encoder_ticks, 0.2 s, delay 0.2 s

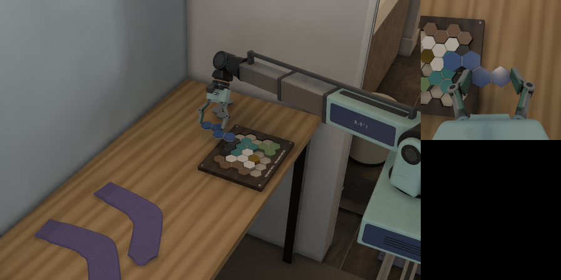R joints 22 83 168 168 31 -100 63, 770 -171 81, -5 57 -82, 100 9 0, 77. Torso joints 692. Base. Camera 41 1274 1194, 37 -72 -59, -89 -46 0
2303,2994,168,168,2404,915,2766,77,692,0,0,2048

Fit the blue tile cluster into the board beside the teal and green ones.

2354,2981,158,158,2296,793,2498,66,692,0,0,2048
